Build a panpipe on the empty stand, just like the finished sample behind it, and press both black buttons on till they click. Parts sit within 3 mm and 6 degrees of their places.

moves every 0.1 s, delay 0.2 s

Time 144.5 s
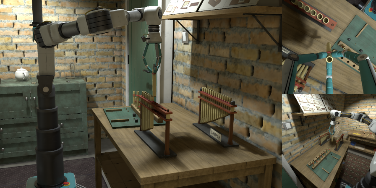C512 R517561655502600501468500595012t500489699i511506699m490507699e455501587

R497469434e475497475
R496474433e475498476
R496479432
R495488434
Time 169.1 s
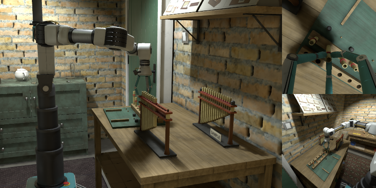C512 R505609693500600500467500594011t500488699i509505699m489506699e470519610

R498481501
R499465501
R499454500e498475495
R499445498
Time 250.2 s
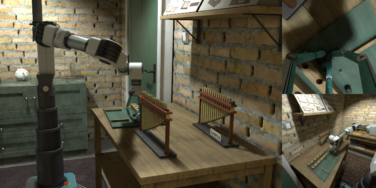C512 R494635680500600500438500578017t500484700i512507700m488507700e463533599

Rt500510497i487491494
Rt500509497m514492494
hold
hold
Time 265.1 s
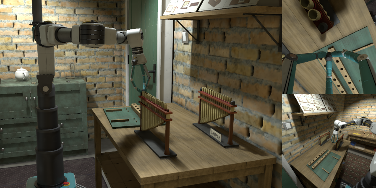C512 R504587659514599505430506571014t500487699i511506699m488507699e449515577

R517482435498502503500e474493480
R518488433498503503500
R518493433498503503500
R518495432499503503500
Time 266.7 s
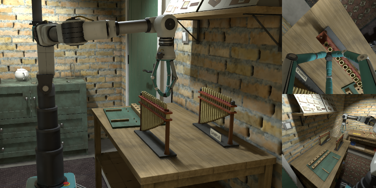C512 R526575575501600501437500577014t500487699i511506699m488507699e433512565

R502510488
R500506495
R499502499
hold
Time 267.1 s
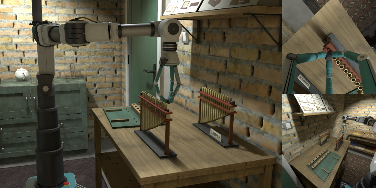C512 R529580565500600500437500578014t500487699i511506699m488507699e436512567

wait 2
R498501501500500499500
R497503500501500497500
R496505499502500495500
R496506498503500494500
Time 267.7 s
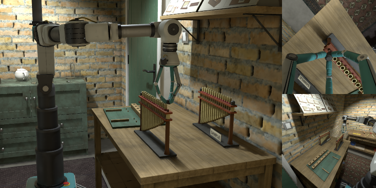C512 R529580564500600500437500578014t500487699i511506699m488507699e436513566

R495507497503500494500
R496507498503500493500
R496507498502500494500
R496507499502500495500
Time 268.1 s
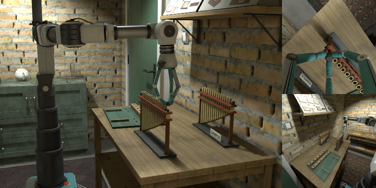C512 R529582564506600502437502578014t500487699i511506699m488507699e431514564

R496507499
R497507500501500498500
R498507500
R498507500
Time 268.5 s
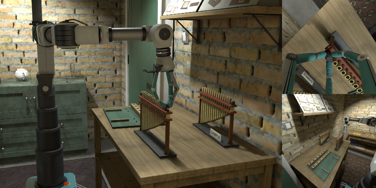C512 R528584563511599504438504578014t500487699i511506699m488507699e427515561

R498507501
hold
hold
R498501500
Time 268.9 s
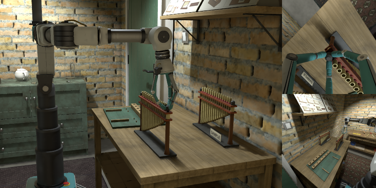C512 R528587563513599505438504578014t500487699i511506699m488507699e426515561

hold
hold
Rm516492494
R498501501t500519493i475486488m527486487
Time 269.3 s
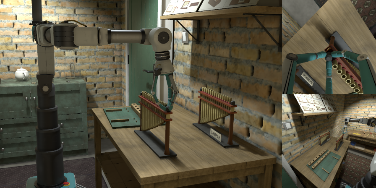C512 R528587563513599505438504578014t500487699i511506699m488507699e426515560

R498502501t500528488i465480480m537479479
R498503501i464480480m537479479
R498504501
R498505501m537478479
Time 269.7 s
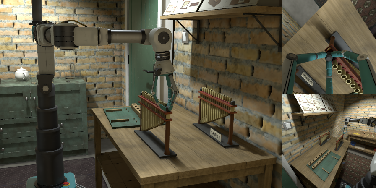C512 R528587563513599505438504578013t500487698i511506699m489507699e426515560

R498505501
R498506501
R498507501
R498507501
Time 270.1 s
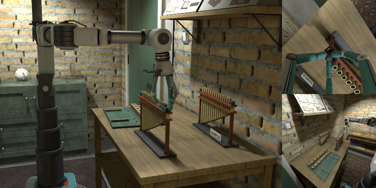C512 R528588563513599505438504578013t500488698i511506699m489507699e426515561

R498508501
hold
hold
R498505500
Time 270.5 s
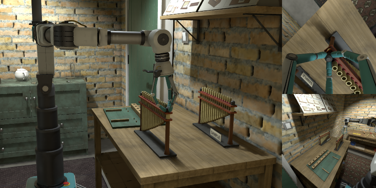C512 R528589563513599505438504578012t500488698i510506698m489507699e426516561

R498502500i465482482
R498499500
R498497501
R498497501
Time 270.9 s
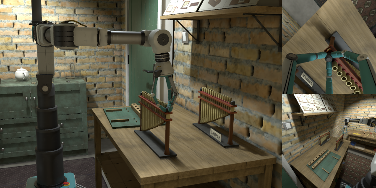C512 R528589563513599505438504578012t500488698i510506698m489507699e426516561

hold
hold
Rt500520492i473485487m528483486
Rt500507498i491495497m510494497
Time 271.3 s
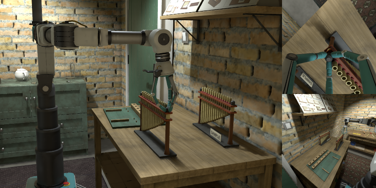C512 R528589563512599505438504578012t500488698i510506698m489507699e426516561

Rt500499500i501500500m499500500
Rt500499500i501501500m499501500
Rt500499499i501501499m499501499
Rt500498499i501501499m499501499
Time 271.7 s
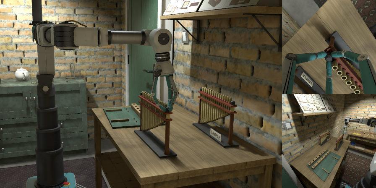C512 R528588563512599505438504578016t500486698i511507699m487508700e426515561

Rt500497500i503501500m498501499
Rm498501500
R499498501i504502501m498501500
R498492501t500498501i503502501m498501501
R497483502t500497501i503502501
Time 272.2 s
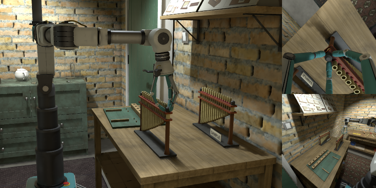C512 R528588563513599505438504578023t500482698i514508698m484509699e426515560

R492473505499500501500
R485466510499500502500m499500500
R474463517498500505500
R465463523497500507500
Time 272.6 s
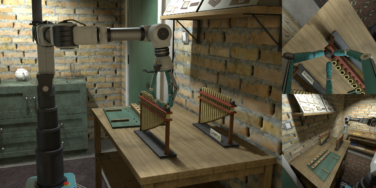C512 R527582564512599504438504578028t500480699i518510699m482510700e425515560

R461467526497500508500
R462471525497500508500
R469478520
R477484515499500505500
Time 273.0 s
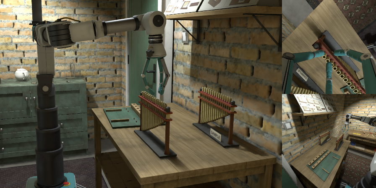C512 R517571570506600502437502578029t500480699i518510699m482510700e422514558

R486491509
hold
hold
hold
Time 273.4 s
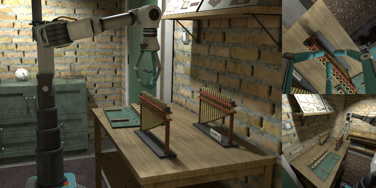C512 R510566575501600500437500578029t500480699i518510699m482510700e420513558

hold
hold
hold
hold
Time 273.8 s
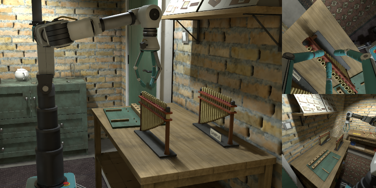C512 R509566575500600500437500578029t500480699i518510699m482510700e420513558

hold
hold
hold
hold
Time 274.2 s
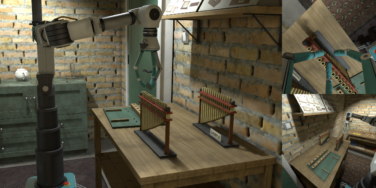C512 R509566575500600500437500578029t500480699i518510699m482510700e420513558

done
